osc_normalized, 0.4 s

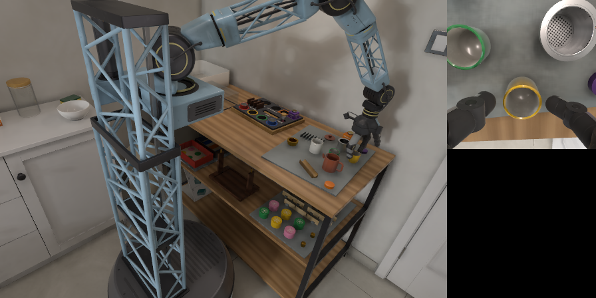R 734 -402 845, 0 0 -100, 99 -10 0, 59, tips 0 -43 176, 30 124 157, 0 39 178, -30 124 157. Base. Camera -412 -721 1499, 59 59 -55, 73 -68 5

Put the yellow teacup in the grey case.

[0.001, 0.002, -0.026, 0.000, 0.000, 0.000, 0.31, 0.000, 0.014, 0.000, 0.000, -0.001, -0.007, 0.000, -0.020, -0.002, 0.000, -0.002, 0.006, 0.000, 0.000, 0.000]
